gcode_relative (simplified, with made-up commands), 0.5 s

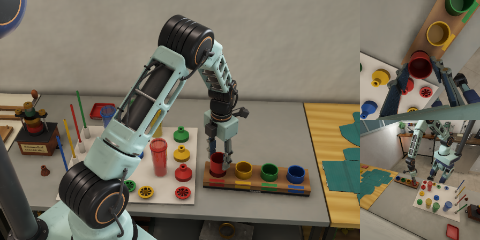R 536 49 95, 0 0 -100, -18 -98 0, 54. Base. Camera -258 -501 1058, 57 52 -64, 65 -76 -3

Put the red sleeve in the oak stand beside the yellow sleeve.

G91 G1 X-0.2 Y0.2 Z-19.7 A0.0 B0.0 C0.0 S50.4
